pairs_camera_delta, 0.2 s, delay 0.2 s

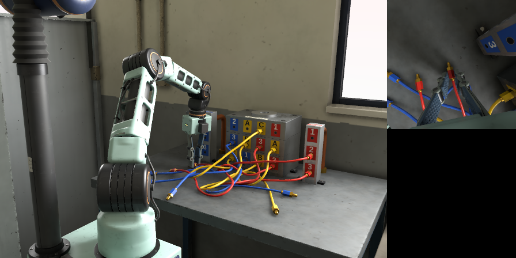R 3 124 1413, -6 95 30, 80 -13 58, 18. Base. Camera 474, 0 -97 -23

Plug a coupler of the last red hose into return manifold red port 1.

position x=+0 y=+0 z=+0 grip=-18 | base forward=+0 left=+0 turn_left=+0.0
